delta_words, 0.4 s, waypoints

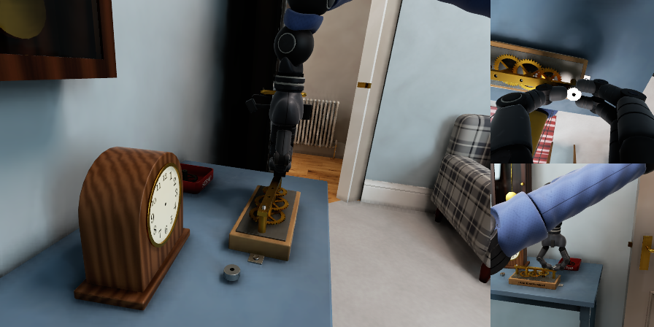R 91 218 611, 0 100 0, 12 0 99, 12, tips 0 -19 158, 15 15 159, -15 16 160. Base. Camera 299, 2 32 95, 100 -7 0

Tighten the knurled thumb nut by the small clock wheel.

R left 1 away 1 cw 45 close 12t500504498i500495498m500494498
